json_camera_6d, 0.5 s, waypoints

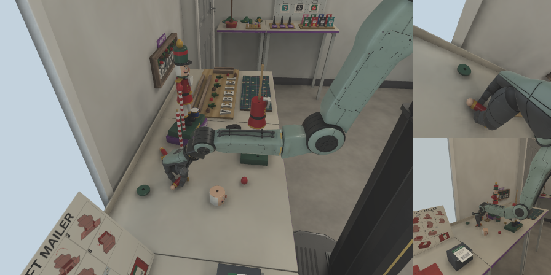R -112 163 980, 3 80 61, -83 -32 46, 8, tips 20 36 149, 21 72 151, 8 52 89, -13 48 80. Base. Camera 739, -3 -79 -61
{"arm": {"position": [-0.112, 0.163, 0.980], "rotation": [-0.559, 0.515, -0.650, -0.829, -0.319, 0.459], "gripper": 0.008, "thumb": [0.020, 0.036, 0.149], "index": [0.021, 0.072, 0.151], "middle": [0.008, 0.052, 0.089], "ring": [-0.013, 0.048, 0.080]}, "base": [0.000, 0.000, 0.000]}

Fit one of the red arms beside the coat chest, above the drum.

{"arm": {"position": [-0.112, 0.161, 0.978], "rotation": [-0.559, 0.516, -0.650, -0.829, -0.318, 0.460], "gripper": 0.000, "thumb": [0.021, 0.046, 0.146], "index": [0.023, 0.061, 0.146], "middle": [0.008, 0.052, 0.085], "ring": [-0.013, 0.048, 0.076]}, "base": [0.000, 0.000, 0.000]}
